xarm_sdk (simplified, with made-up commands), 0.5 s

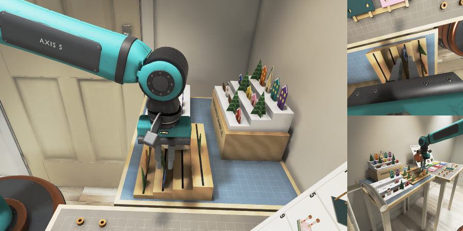R 697 133 94, 0 0 -100, -95 -30 0, 16. Camera 837 -243 475, -26 81 -53, 95 32 2
arm.set_servo_cartesian([696.7, 133.1, 94.2, -179.8, 0.2, -72.3])
arm.set_gripper_position(122)

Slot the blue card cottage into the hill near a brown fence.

arm.set_servo_cartesian([693.3, 132.3, 59.9, -179.8, 0.2, -72.3])
